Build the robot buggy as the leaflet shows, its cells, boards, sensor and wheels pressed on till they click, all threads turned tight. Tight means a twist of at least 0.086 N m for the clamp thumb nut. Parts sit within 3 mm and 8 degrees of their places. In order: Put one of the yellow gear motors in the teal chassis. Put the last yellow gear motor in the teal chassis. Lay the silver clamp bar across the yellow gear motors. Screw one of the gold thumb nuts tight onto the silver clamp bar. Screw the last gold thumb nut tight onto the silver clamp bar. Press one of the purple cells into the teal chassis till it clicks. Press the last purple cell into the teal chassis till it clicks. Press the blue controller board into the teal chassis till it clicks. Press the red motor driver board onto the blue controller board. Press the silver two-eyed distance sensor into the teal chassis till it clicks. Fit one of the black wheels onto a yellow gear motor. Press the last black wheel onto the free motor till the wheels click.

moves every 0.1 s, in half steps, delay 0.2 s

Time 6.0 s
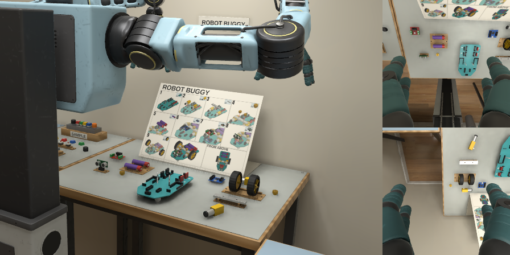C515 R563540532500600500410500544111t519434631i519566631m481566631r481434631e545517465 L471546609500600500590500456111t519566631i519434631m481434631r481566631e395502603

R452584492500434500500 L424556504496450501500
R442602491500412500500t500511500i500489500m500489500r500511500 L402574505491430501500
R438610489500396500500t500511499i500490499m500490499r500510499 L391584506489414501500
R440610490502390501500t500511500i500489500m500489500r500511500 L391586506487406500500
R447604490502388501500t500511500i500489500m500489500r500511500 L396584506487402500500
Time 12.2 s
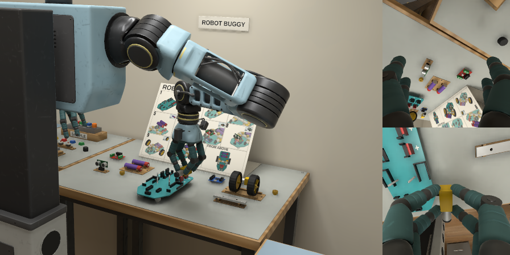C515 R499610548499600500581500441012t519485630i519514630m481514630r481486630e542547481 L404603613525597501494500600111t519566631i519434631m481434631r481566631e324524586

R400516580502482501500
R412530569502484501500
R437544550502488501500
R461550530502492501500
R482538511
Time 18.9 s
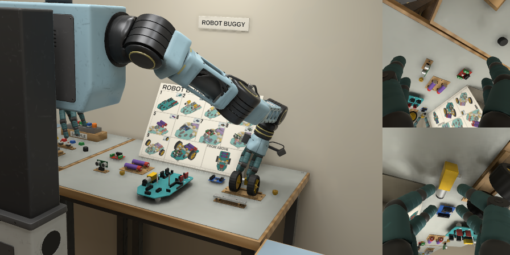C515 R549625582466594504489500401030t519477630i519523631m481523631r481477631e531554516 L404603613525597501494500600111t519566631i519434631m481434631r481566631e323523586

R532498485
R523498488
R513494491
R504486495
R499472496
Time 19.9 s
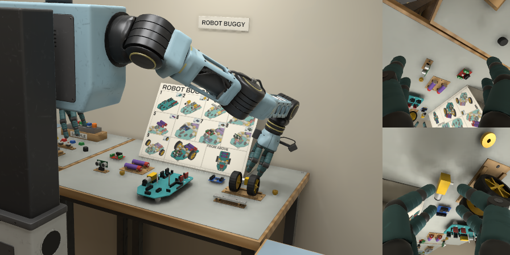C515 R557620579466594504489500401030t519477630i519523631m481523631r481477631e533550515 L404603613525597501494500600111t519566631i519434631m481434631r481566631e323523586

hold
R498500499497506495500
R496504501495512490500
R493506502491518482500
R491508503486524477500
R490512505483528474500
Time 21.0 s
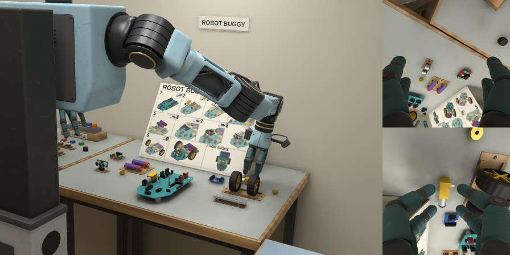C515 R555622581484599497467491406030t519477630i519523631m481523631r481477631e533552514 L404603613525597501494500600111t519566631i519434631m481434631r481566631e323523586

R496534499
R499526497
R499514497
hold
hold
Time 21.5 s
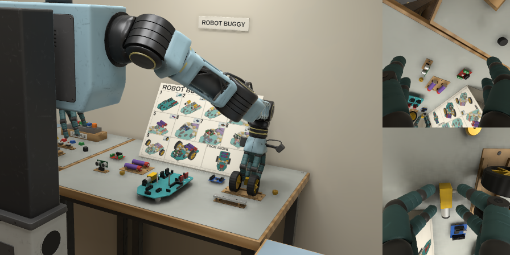C515 R554628581491599491458488410030t519477630i519523631m481523631r481477631e530553519 L404603613525597501494500600111t519566631i519434631m481434631r481566631e323523586

hold
Rt500505500i500495500m500495500r500505500
Rt500503501i500498500m500498500r500502500
Rt500506499i500489497m500488497r500511497
Rt500504500i500496500m500496500r500504500
Rt500504501i500497501m500496501r500504501
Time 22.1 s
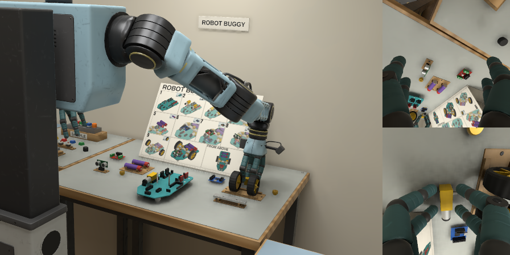C515 R554630581491599491458488410026t519479630i519521631m481521631r481479631e529553519 L404603613525597501494500600111t519566631i519434631m481434631r481566631e323523586

Rt500499501i500502501m500502501r500498501
Rt500505497i500490496m500489496r500510496
Rt500512494i500480491m500479490r500520491
Rt500517492i500474487m500474486r500526487
Ri500477488m500476487
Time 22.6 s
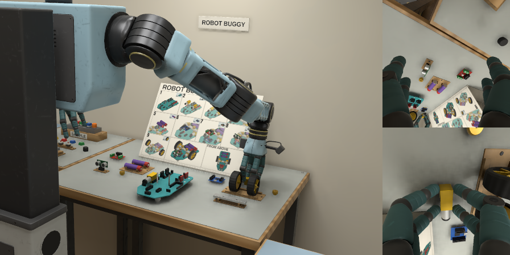C515 R554629581491599491458488410018t519483631i519517631m481517631r481483631e530553519 L404603613525597501494500600111t519566631i519434631m481434631r481566631e323523586

Ri500478489m500477488
R499488497
R499476497
R499456497500494500500
R493438496500486500500
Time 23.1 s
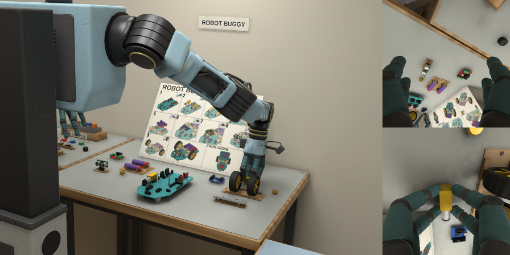C515 R554629581491599491458488410013t519485630i519514629m481514630r481485630e530553519 L404603613525597501494500600111t519566631i519434631m481434631r481566631e323523586

R470418489500468500500e526492464
R444408478499448502500
R413422465499430502500
R391444454499420502500
R376470447499412502500
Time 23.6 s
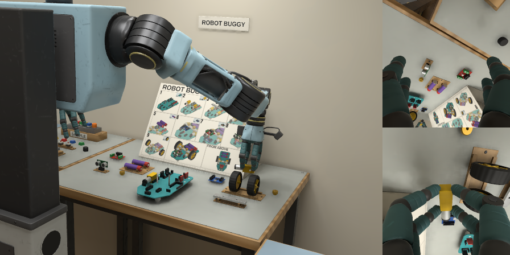C515 R552618581492599490468488406013t519485630i519514629m481514630r481485630e534551512 L404603613525597501494500600111t519566631i519434631m481434631r481566631e323524586

R368486447497406501500
R366496446497404501500
R364500446497404501500
R364504446499406502500
R366508446499410502500
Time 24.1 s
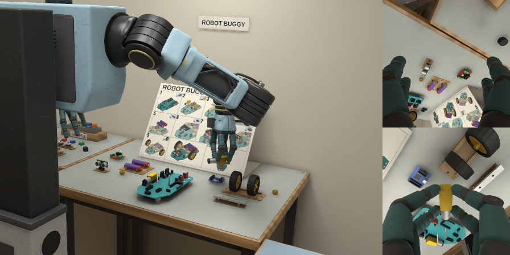C515 R527609571501599488533488406013t519485630i519514629m481514630r481485630e538552502 L404603613525597501494500600111t519566631i519434631m481434631r481566631e323524586

R377520450499420502500
R392532456497432503500
R422546468497450503500
R452550479499466502500
R476538489
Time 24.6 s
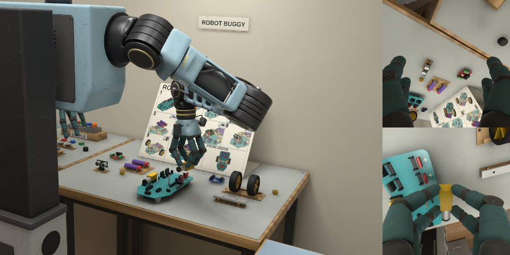C515 R501612561508599490581488442013t519485630i519514629m481514630r481485630e536555501 L404603613525597501494500600111t519566631i519434631m481434631r481566631e323524586

hold
R497506497
R499500497500498500500
hold
hold
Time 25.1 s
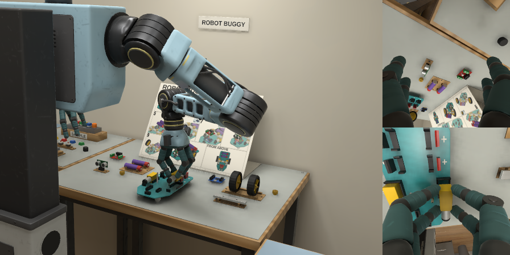C515 R495619559509599491588488455013t519485630i519514629m481514630r481485630e534558502 L404603613525597501494500600111t519566631i519434631m481434631r481566631e323524586

R503508499500500506500
R503516499500498513500
R503518499
R503518497
R501516496501500503500
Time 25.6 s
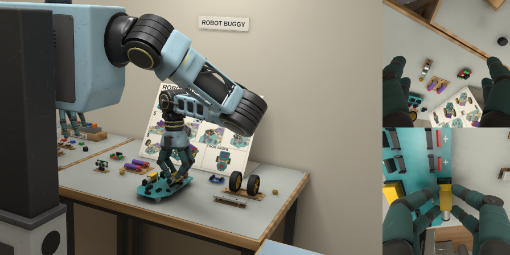C515 R495620559506599491589490456013t519485630i519514629m481514630r481485630e534558501 L404603613525597501494500600111t519566631i519434631m481434631r481566631e323524586

R499514497t500515494r500525487
R499512497
R501510498
R501508498
R501506498
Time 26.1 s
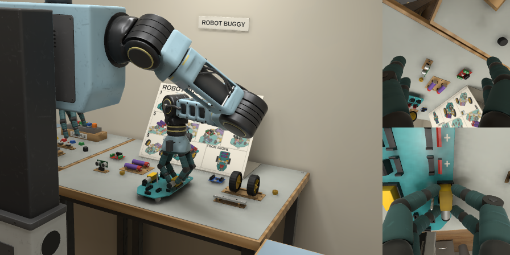C515 R495623559504600491590493456013t519485630i519514629m481514630r481485630e534558500 L404603613525597501494500600111t519566631i519434631m481434631r481566631e323524586

hold
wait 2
Rt500507497i500488495m500488495r500513494
R501498498t500501500i500501500m500501500r500501500
Rt500498500i500502500m500502500r500498500
Rt500496500i500504500m500504500r500496500
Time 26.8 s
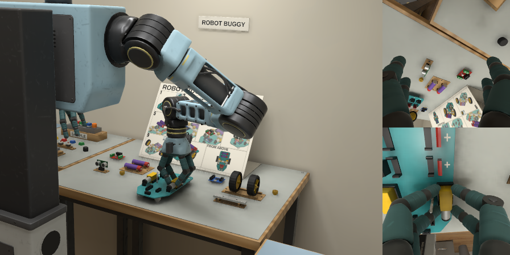C515 R495625559503600491590493456013t519485630i519514629m481514630r481485630e534559500 L404603613525597501494500600111t519566631i519434631m481434631r481566631e323524586

Rt500493500i500506500m500507500r500493500
R501498498t500492501i500508501m500508501r500492501
R501490498t500495501i500506501m500506501r500494501
R499482497t500497501i500504501
R499468497
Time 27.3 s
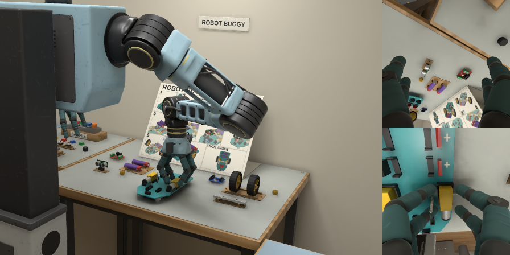C515 R495624559504600491590493456029t519477630i519522630m481522630r481477631e534559500 L404603613525597501494500600111t519566631i519434631m481434631r481566631e323524586

R503458499500502500500m500501500
R515452492500510500500
R533452487502524501500
R558460476502548501500
R579472468504574501500
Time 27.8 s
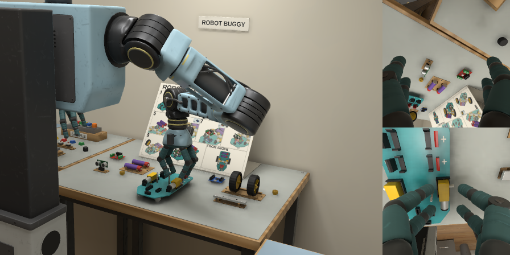C515 R496617558503600492588493453033t519475631i519524631m481524631r481475631e535557499 L404603613525597501494500600111t519566631i519434631m481434631r481566631e323524586

R589486463504590501500
R591494463504596499500
R586498466504598499500
R583500467505600497500
R581504467505600497500
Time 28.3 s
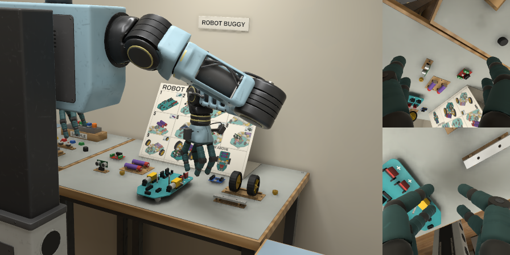C515 R512613552498600494551496414033t519475631i519524631m481525631r481475631e541549487 L404603613525597501494500600111t519566631i519434631m481434631r481566631e323524586

R581512467504598495500
R578524470504592495500
R570536471504586495500
R553548479503568497500
R532552485501550496500
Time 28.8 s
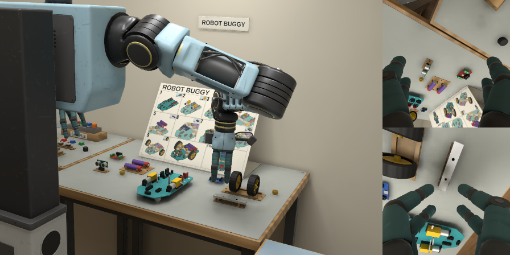C515 R527615546498600498489498401033t519475631i519524631m481525631r481475631e543541475 L404603613525597501494500600111t519566631i519434631m481434631r481566631e323524586

R515538492501530498500
hold
hold
hold
R499500497
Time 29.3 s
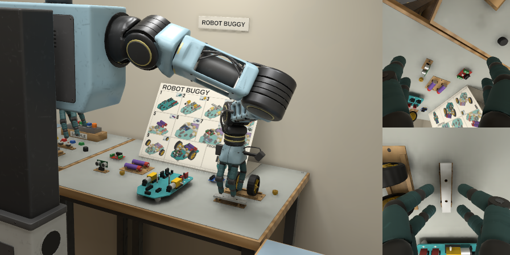C515 R535623544499600500455500411033t519475631i519524631m481525631r481475631e543541472 L404603613525597501494500600111t519566631i519434631m481434631r481566631e323524586

hold
R499506497
R501514498
R501524498
R500530500
R500530500501500498500
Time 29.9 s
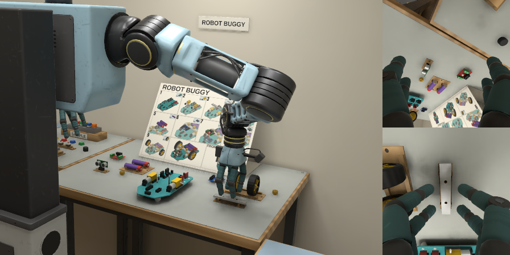C515 R535625544499600500455500411033t519475631i519524631m481525631r481475631e543541473 L404603613525597501494500600111t519566631i519434631m481434631r481566631e323524586

R500524500
R501516498
R499508497
hold
hold
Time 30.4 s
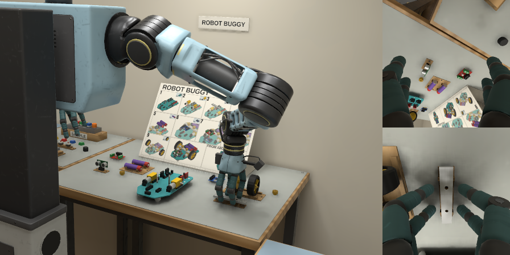C515 R535630544500600500455500411033t519475631i519524631m481525631r481475631e542544474 L404603613525597501494500600111t519566631i519434631m481434631r481566631e323524586

hold
Rt500512500i500489500m500489500r500512500
hold
Rt500511500i500489500m500489500r500511500
Rt500504498i500493498m500493498r500507497
Rt500509496i500486494m500486494r500514494
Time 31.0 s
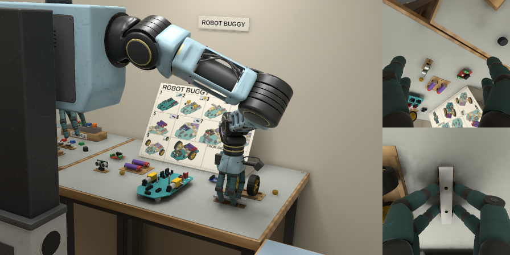C515 R535630544500600500455500411016t519485631i519517631m481517631r481484631e542545474 L404603613525597501494500600111t519566631i519434631m481434631r481566631e323524586

Rt500514493i500477489m500478489r500522489
Rt500515493m500478489r500522489
Rm500479490r500522489
R501494498t500513494
R501484498
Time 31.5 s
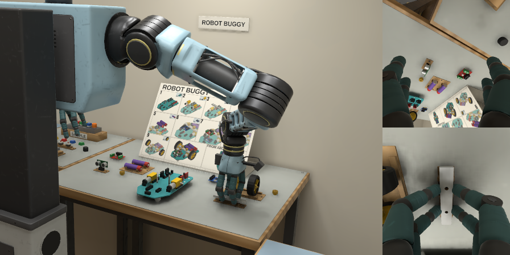C515 R535630544500600500455500411012t519486630i519515630m481514630r481486630e542545474 L404603613525597501494500600111t519566631i519434631m481434631r481566631e323524586

R498468499
R494450500
R477438507
R449430518
R421438526
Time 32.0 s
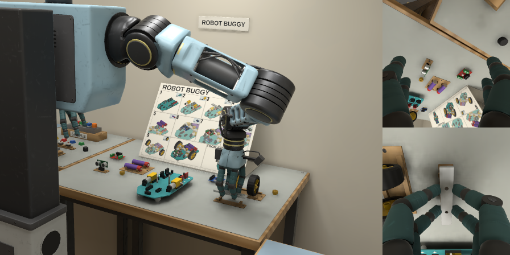C515 R534625544500600500455500411012t519486630i519515630m481514630r481486630e542542473 L404603613525597501494500600111t519566631i519434631m481434631r481566631e323524586

R400454534
R388474539
R383488541
R380496543
R380498543
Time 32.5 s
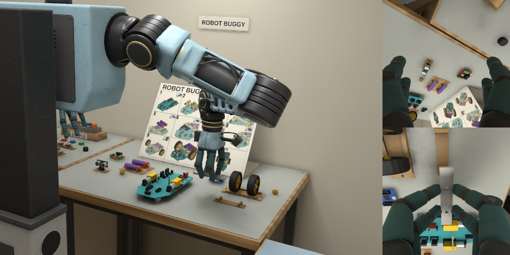C515 R517615550500600500455500411012t519486630i519515630m481514630r481486630e542546478 L404603613525597501494500600111t519566631i519434631m481434631r481566631e323524586

R381500541
R388502537
R405506531
R425512525t500513495i500478489
R449514516
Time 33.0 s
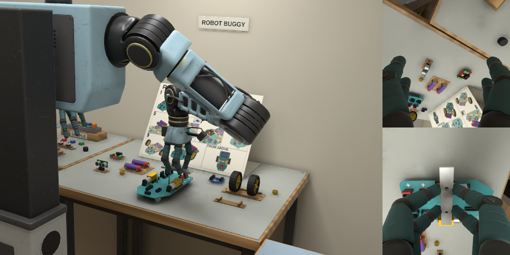C515 R493615559500600500455500411012t519486630i519515630m481514630r481486630e534560493 L404603613525597501494500600111t519566631i519434631m481434631r481566631e323524586

R472508508
hold
hold
R501500498
hold
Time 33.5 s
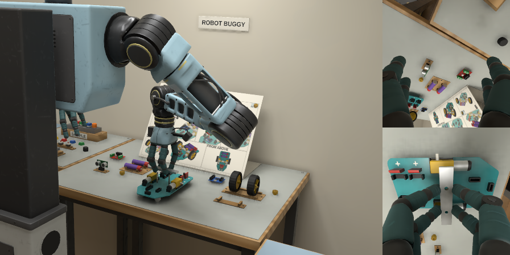C515 R484617562500600500455500411012t519486630i519515630m481514630r481486630e528565500 L404603613525597501494500600111t519566631i519434631m481434631r481566631e323524586

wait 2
R501506496500498500500
R501512496
R501516496
R501514498
R501514498
R501514498
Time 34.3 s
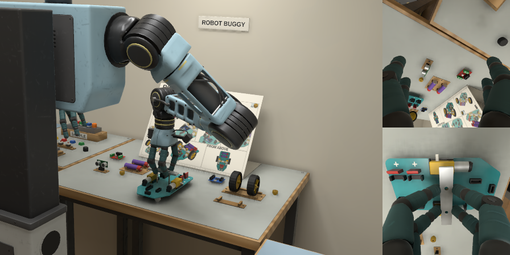C515 R484619562500600500456500410012t519486630i519515630m481514630r481486630e528565500 L404603613525597501494500600111t519566631i519434631m481434631r481566631e323524586

R499514497
R499514497
R501512498
R501510498
hold
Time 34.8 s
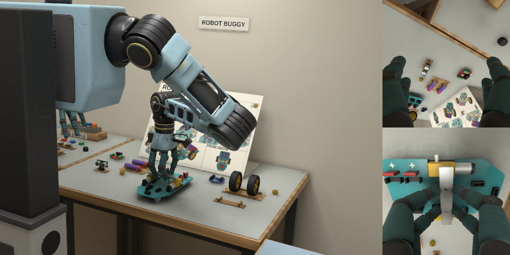C515 R484622562500600500456500410012t519486630i519515630m481514630r481486630e528566499 L404603613525597501494500600111t519566631i519434631m481434631r481566631e323524586

R501502498500500500500
hold
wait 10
Rt500506498i500488496m500489496r500511496 L513504491t500488500i500512500m500512500r500488500
R501500498t500501500i500501500m500499500r500499500 L527510487
Rt500498500i500502500m500502500r500498500 L546518479t500489500i500511500m500511500r500489500
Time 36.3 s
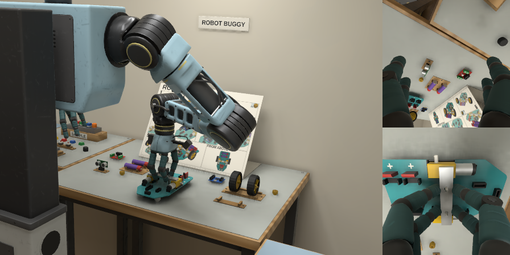C515 R484623562500600500456500410012t519486630i519514630m481514630r481486630e528566499 L404603613525597501494500600111t519566631i519434631m481434631r481566631e323524586

R501500498t500496500i500504500m500504500r500496500 L558524474t500489499i500510499m500510499r500490499
Rt500493500i500506500m500507500r500494500 L566528470t500489499i500511500m500511500r500489500
R501496496t500493500i500507500m500507500r500493500 L569528467t500489494i500511496m500511496r500489496e558518543
R501488496i500504500m500505500r500495500 L569528467t500486486i500512489m500512489r500488489e562516542
R501476496 L569528467t500484483i500515484m500515484r500485484
